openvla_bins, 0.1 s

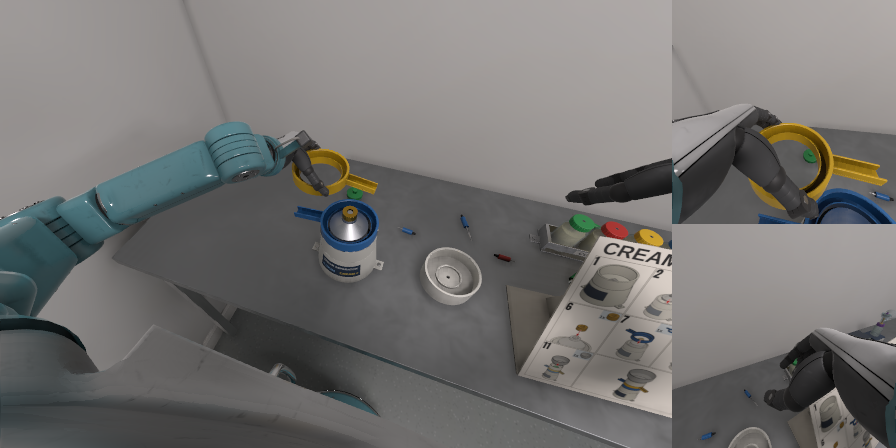R 342 -46 356, -26 3 96, 90 -34 26, 26, tips 15 19 124, 15 75 126, 7 44 74. L -34 -117 575, 60 37 71, 20 79 -58, 96, tips 15 19 119, 21 -112 120, 4 -112 123. Base. Head 20 53. Camera 591, 0 -60 -80

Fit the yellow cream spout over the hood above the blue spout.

128 128 128 128 128 128 68 128 128 128 128 128 128 128 128 128 137 137 116 128 128 128 254 128 128 128 128 128 128 128 128 128 128 128 128 128 128
